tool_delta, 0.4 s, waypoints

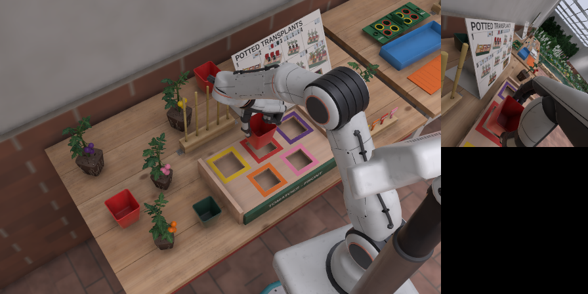R 137 1167 916, 5 100 -8, 81 1 58, 76, tips 22 15 177, 34 111 178, 9 112 178, -15 60 80, -31 60 73. Base. Camera 2119, 0 82 58, 100 0 0

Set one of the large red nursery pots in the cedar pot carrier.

R499505507499500501485t500510499i500496500m500494499r500500500l501500500 B500500500
